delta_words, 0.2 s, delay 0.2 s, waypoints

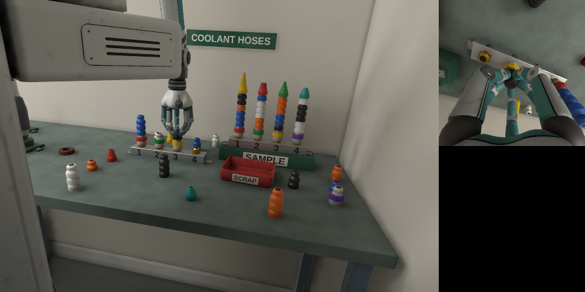R -134 267 889, 0 100 1, -74 0 68, 18, tips 0 -17 145, 15 -5 145, 10 13 146, -11 15 146, -18 -6 146. Base. Camera 1231, 2 33 94, 100 -6 0

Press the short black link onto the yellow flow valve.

R up 2 tipnear 1 open 33t500484500i515496500m509513500r491513500l485496500 B500500500
